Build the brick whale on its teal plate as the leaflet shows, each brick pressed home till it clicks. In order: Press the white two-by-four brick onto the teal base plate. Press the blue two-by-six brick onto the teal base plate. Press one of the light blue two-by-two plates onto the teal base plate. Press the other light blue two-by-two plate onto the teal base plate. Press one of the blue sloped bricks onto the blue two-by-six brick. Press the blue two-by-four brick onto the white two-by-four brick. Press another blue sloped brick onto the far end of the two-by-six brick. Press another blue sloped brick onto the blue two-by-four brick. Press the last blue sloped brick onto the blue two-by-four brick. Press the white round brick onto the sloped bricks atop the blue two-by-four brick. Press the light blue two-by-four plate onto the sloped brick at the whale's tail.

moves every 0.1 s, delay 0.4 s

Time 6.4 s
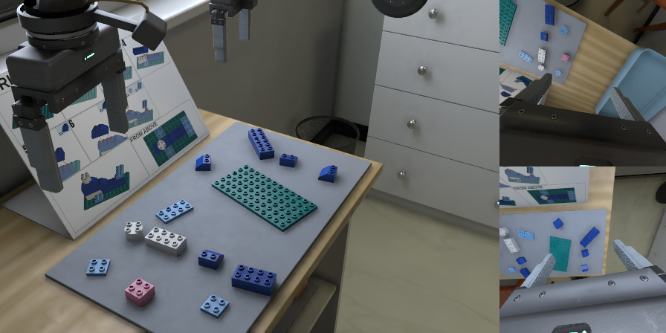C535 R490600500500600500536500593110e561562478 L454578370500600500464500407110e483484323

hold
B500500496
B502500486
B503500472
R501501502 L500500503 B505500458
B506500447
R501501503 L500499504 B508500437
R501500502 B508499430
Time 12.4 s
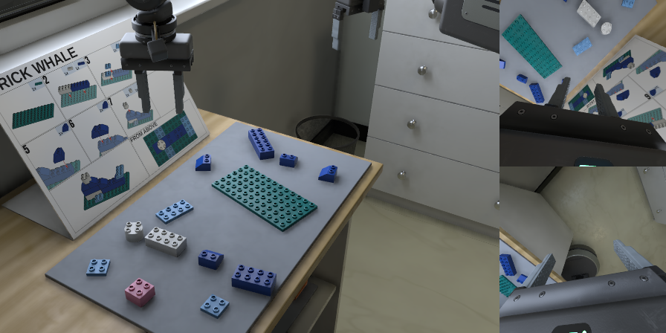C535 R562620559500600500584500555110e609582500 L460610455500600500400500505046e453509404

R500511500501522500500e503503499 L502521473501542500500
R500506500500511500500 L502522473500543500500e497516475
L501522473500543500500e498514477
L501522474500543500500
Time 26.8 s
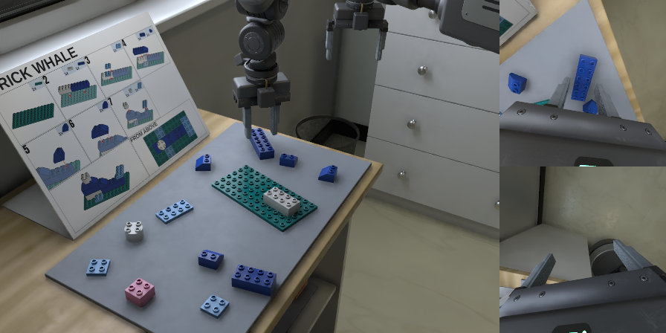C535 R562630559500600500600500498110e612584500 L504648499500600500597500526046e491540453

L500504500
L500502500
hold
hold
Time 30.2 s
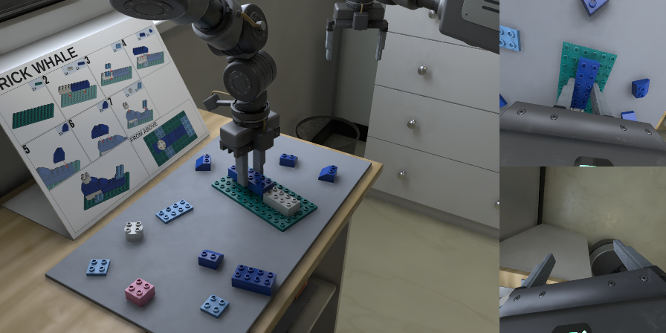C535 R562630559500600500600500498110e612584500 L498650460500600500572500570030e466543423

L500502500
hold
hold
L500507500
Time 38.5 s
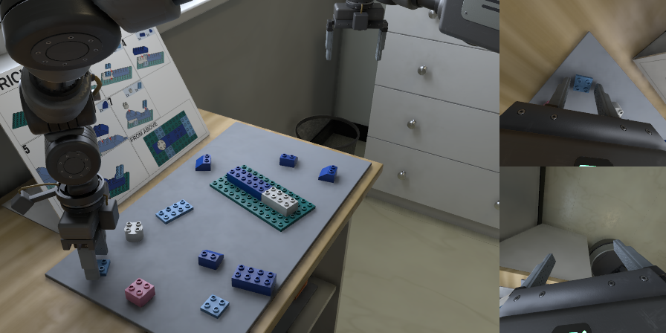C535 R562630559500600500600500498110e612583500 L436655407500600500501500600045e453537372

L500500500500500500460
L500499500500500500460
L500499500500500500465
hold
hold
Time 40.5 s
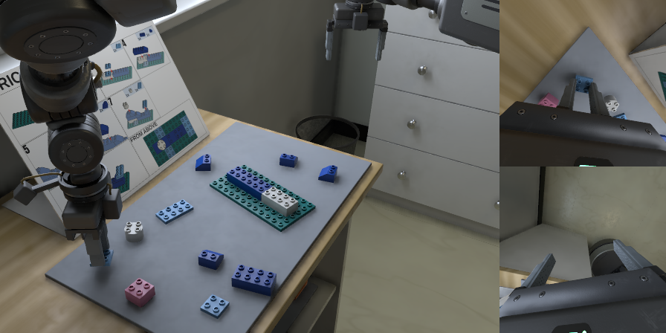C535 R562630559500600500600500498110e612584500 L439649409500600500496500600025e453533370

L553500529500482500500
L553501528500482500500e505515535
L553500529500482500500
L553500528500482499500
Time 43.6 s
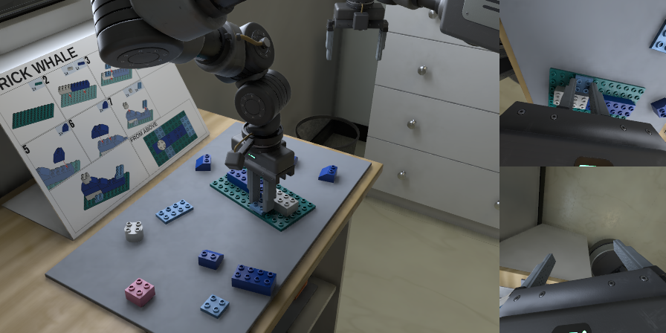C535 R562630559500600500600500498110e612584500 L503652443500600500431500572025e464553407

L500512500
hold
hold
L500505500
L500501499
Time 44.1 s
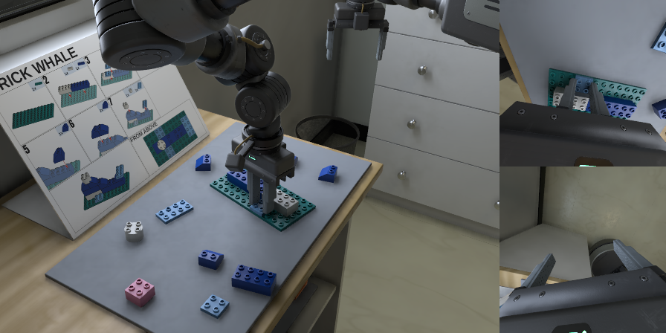C535 R562630559500600500600500498110e612584500 L503653443500600500431500572025e464553407

L500500499
hold
L500499500
hold
hold
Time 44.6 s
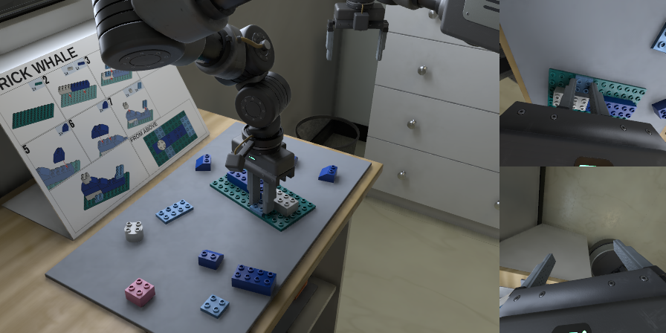C535 R562630559500600500600500498110e612584500 L503653443500600500431500572025e464553407

hold
hold
hold
L500500500501500500521
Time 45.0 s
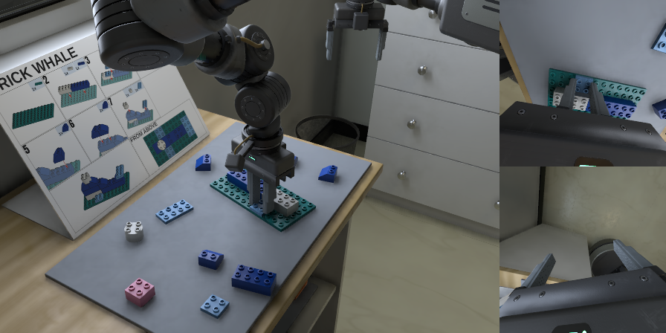C535 R562630559500600500600500498110e612584500 L503653443500600499431500572025e464553407

hold
hold
hold
hold
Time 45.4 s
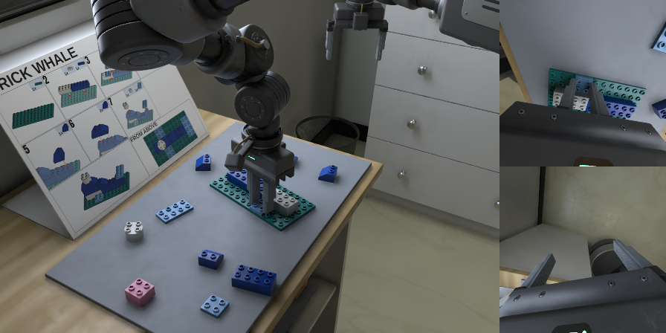C535 R562630559500600500600500498110e612584500 L502653443500600499431500572025e464553407

hold
L500492497
L498483493500499500500
L494478480500497500500
L489480465499495500500
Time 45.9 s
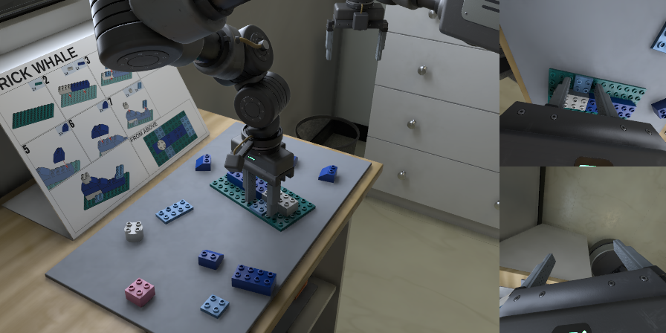C535 R562630559500600500600500498110e612584500 L502653443500600500431500572046e464553406

L485486452499494500500
L483494447500493500500e486485446
L482499444500493499500
L483500445500493499500
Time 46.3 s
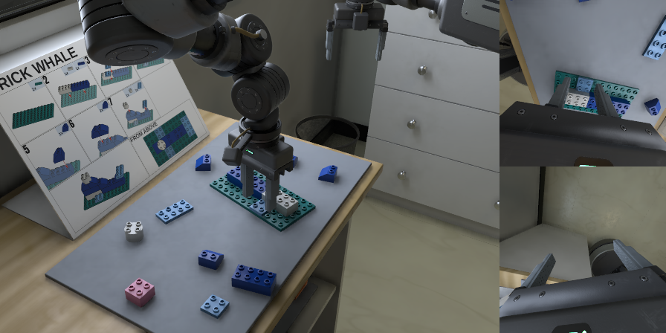C535 R562630559500600500600500498110e612584500 L501647438500600500429500570046e461550403

L483500444500493500500
L483500445500493500500
L483501447500493500500
L485502452500494500500
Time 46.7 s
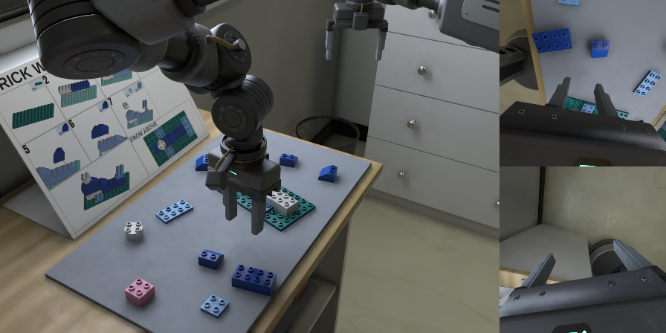C535 R562630559500600500600500498110e612583500 L494644417500600500423500563046e456544383

L487505461500495500500
L491508474
L496509487500499500500
L499507496
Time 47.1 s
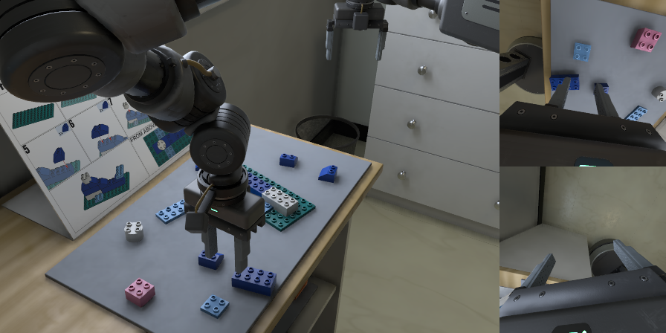C535 R562630559500600500600500498110e612583500 L487645396500600500417500556046e456538359

L500505500
hold
hold
hold
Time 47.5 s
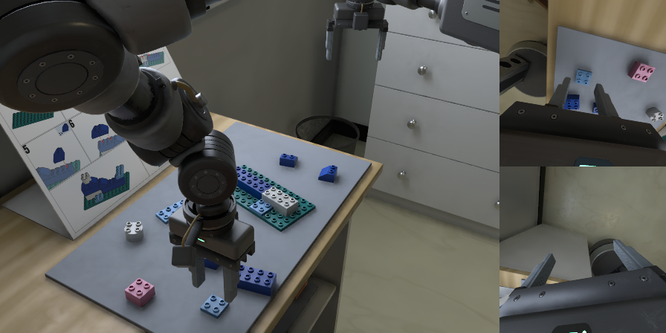C535 R562630559500600500600500498110e612584500 L484648386500600500415500553046e458534348

L500506500
L499513500
L500515500
L500512500
L500508500
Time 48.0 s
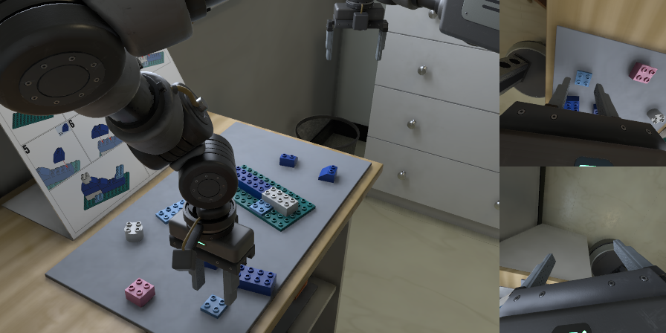C535 R562630559500600500600500498110e612584500 L484648386500600500415500553046e458535348

hold
L500501500
hold
hold
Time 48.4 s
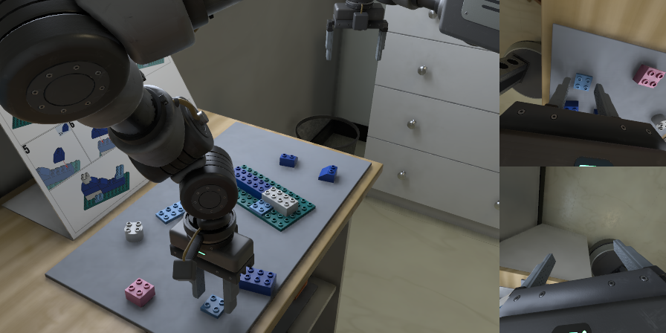C535 R562630559500600500600500498110e612584500 L484653387500600500415500553046e458538350

L500500500500500500460
L500500500500500500460
L500500500500500500460
L500500500500500500471
hold
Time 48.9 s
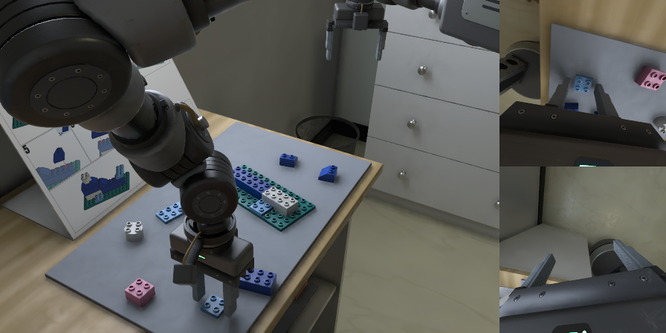C535 R562630559500600500600500498110e612584500 L484655387500600500415500553046e459539350

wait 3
L501490502
L503481506500501500500
L509473520500502500500e494492511
L516474535500504500500e491500528
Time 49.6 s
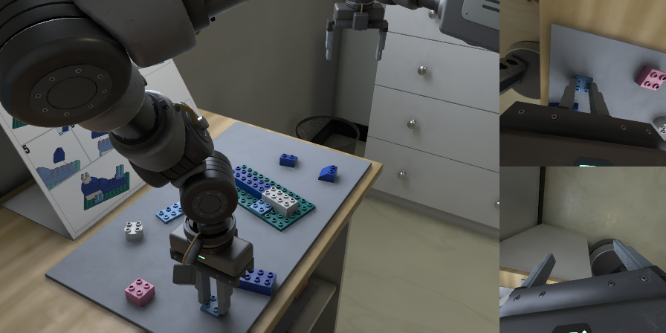C535 R562630559500600500600500498110e612584500 L484655387500600500415500553024e459539350

L522482548500505500500
L525492554499506500500
L526498556499506500500
L526500557500506500500
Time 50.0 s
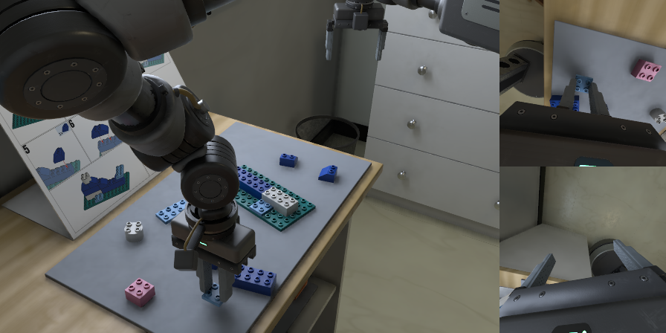C535 R562630559500600500600500498110e612583500 L485649389500600500416500554024e458536351

L526500556500506500500
L526500556500506500500e511513570
L526500557500506500500
L525500556500505501500
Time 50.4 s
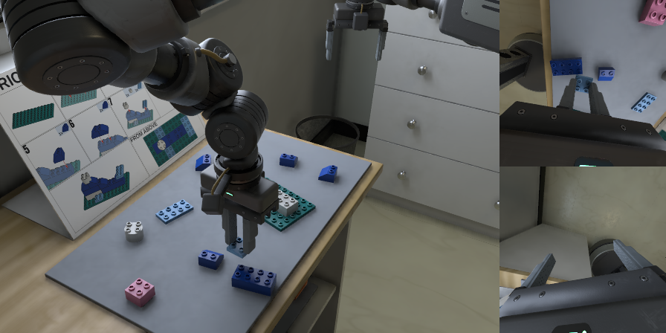C535 R562630559500600500600500498110e612584500 L494644410500600500420500560024e455543372

L525501555500505500500
L523504552500505500500
L517510540500504500500
L510515525500503500500
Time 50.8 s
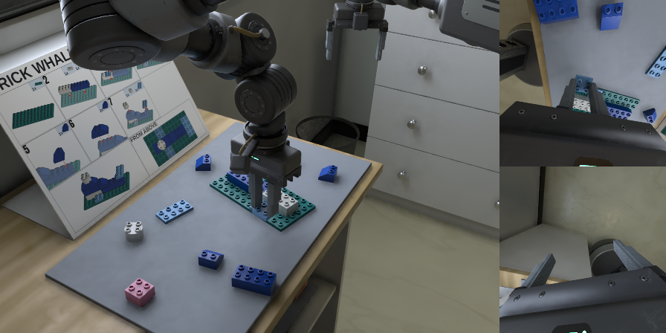C535 R562630559500600500600500498110e612584500 L505644432500600500425500566024e459549399

L503515511
L500512502
L499507498501500500500
L499503498
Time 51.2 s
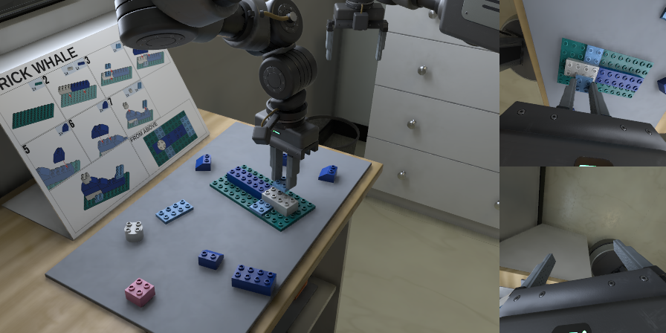C535 R562630559500600500600500498110e612584500 L514646452500600499430501571024e469552419

hold
hold
L500502500
L499504499
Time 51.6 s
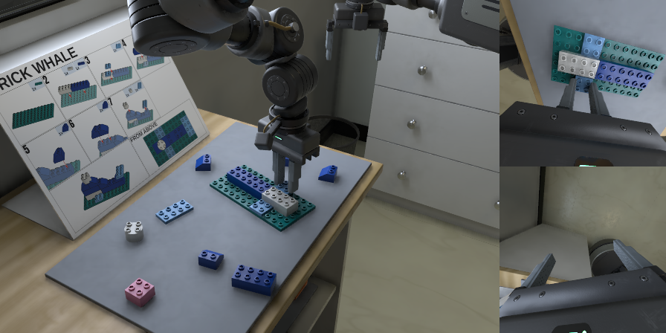C535 R562630559500600500600500498110e612584500 L514651455500600499430501572024e471555421

L499505499
L499504499
L500503500
hold
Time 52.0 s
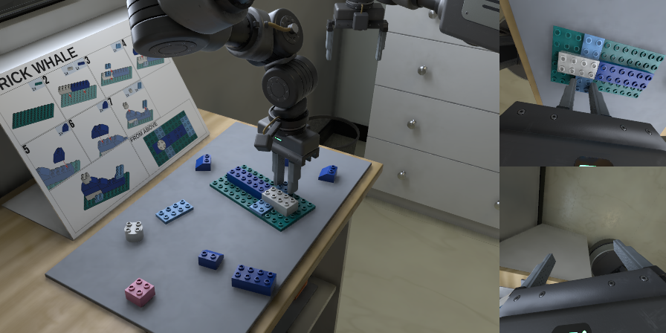C535 R562630559500600500600500498110e612584500 L514651455500600500431500572024e471555420

hold
L500505500
L500508500
L500510500
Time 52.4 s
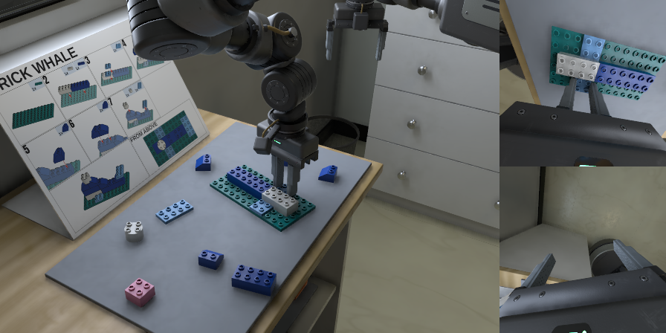C535 R562630559500600500600500498110e612583500 L514652454500600500430500572024e471556420

L500511500
L500510500
L500509499
L500504499e501500502
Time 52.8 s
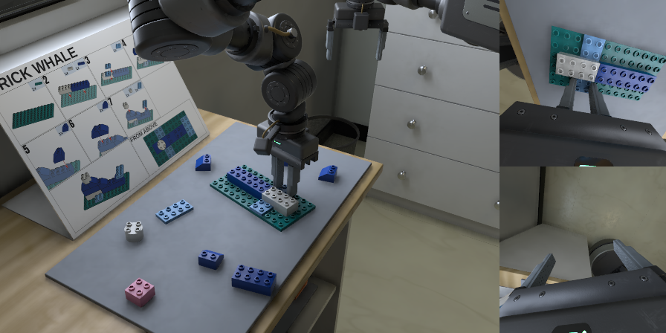C535 R562630559500600500600500498110e612583500 L514653454500600500430500572025e471556420

L500500499
L500499499
hold
L500499500
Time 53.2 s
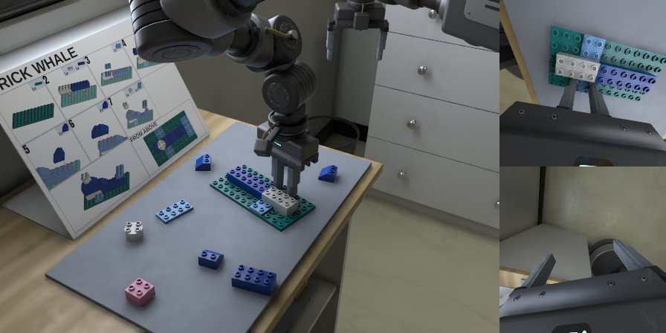C535 R562630559500600500600500498110e612583500 L514653454500600500431500572025e471557420

hold
hold
L500499500500500500521
hold
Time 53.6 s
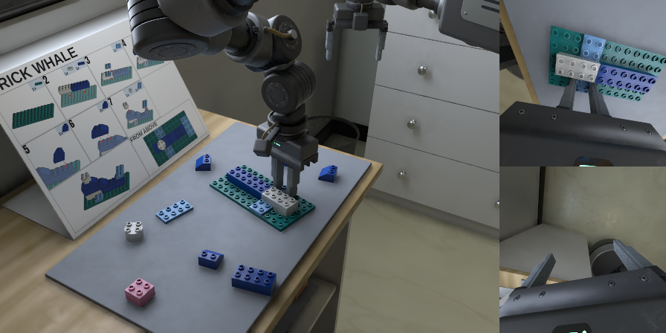C535 R562630559500600500600500498110e612584500 L514653454500600500431500572025e471556420

hold
L500500500
hold
hold
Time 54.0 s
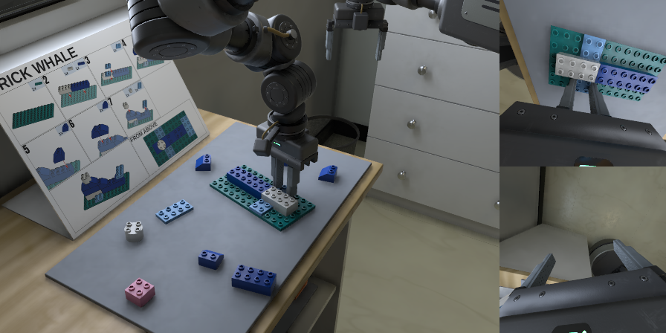C535 R562630559500600500600500498110e612584500 L514653454501600500430501572028e471556420

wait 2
L500491500
L496483503500502500500
L483479512500509500500
L468481520500517501500
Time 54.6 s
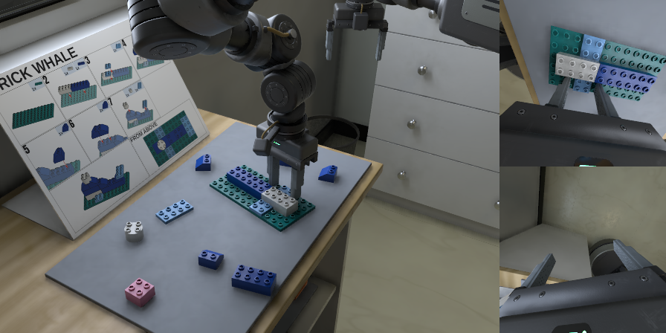C535 R562630559500600500600500498110e612584500 L514653454500600500430500572046e471556420

L457487527500523500500
L452494530500526500500
L451499531500527500500e497481510
L451500531500527500500e501483514
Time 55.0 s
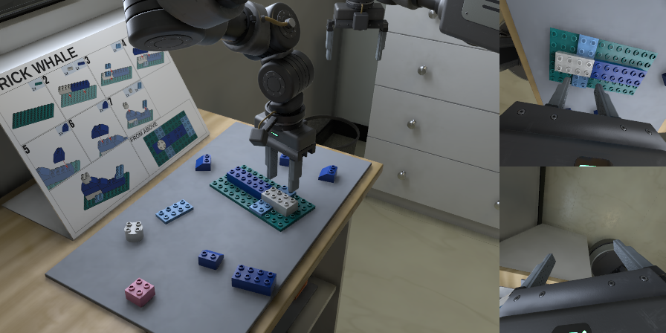C535 R562630559500600500600500498110e612584500 L512648456500600500434500575046e469552421

L453500530501526500500e504487518
L457502528501524501500
L466505521501518501500
L476507516500512501500
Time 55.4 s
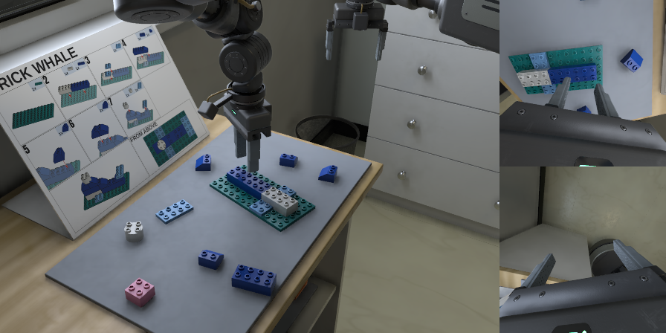C535 R562630559500600500600500498110e612584500 L494645467500600499462501593046e466544423

L487509507500506500500
L495508503
L499506500
hold
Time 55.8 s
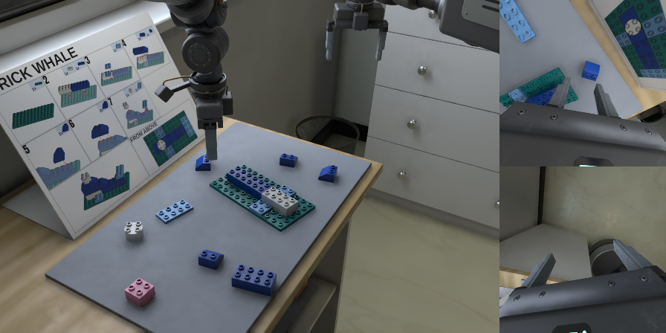C535 R562630559500600500600500498110e612584500 L477645479500600500493500600046e469540430

hold
hold
L501507500
L501515500
